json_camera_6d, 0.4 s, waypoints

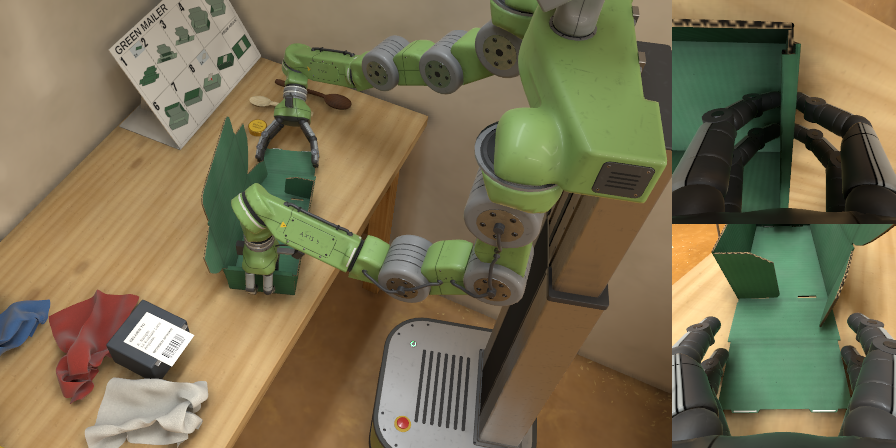R -120 -163 1714, -10 98 -14, -99 -10 5, 122, tips 18 -69 147, 18 69 147, -18 70 147, -18 -69 147. L -155 126 1493, -2 62 79, -12 78 -62, 6, tips 18 13 145, 18 -9 145, -18 -9 145, -18 13 145. Base. Camera 2113, 2 -61 -79
{"right": {"position": [-0.120, -0.163, 1.714], "rotation": [-0.036, -0.148, -0.988, -0.994, -0.097, 0.050], "gripper": 0.122, "thumb": [0.018, -0.069, 0.147], "index": [0.018, 0.069, 0.147], "middle": [-0.018, 0.070, 0.147], "ring": [-0.018, -0.069, 0.147]}, "left": {"position": [-0.155, 0.126, 1.493], "rotation": [0.993, 0.104, -0.057, -0.117, 0.780, -0.615], "gripper": 0.006, "thumb": [0.018, 0.013, 0.145], "index": [0.018, -0.009, 0.145], "middle": [-0.018, -0.009, 0.145], "ring": [-0.018, 0.013, 0.145]}, "base": [0.000, 0.000, 0.000]}

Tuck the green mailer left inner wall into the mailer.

{"right": {"position": [-0.133, -0.114, 1.688], "rotation": [-0.031, -0.172, -0.985, -0.993, -0.103, 0.049], "gripper": 0.126, "thumb": [0.018, -0.076, 0.146], "index": [0.018, 0.076, 0.145], "middle": [-0.018, 0.076, 0.145], "ring": [-0.018, -0.076, 0.145]}, "left": {"position": [-0.155, 0.126, 1.493], "rotation": [0.993, 0.104, -0.057, -0.117, 0.781, -0.614], "gripper": 0.009, "thumb": [0.018, 0.014, 0.145], "index": [0.018, -0.010, 0.145], "middle": [-0.018, -0.010, 0.145], "ring": [-0.018, 0.016, 0.146]}, "base": [0.000, 0.000, 0.000]}
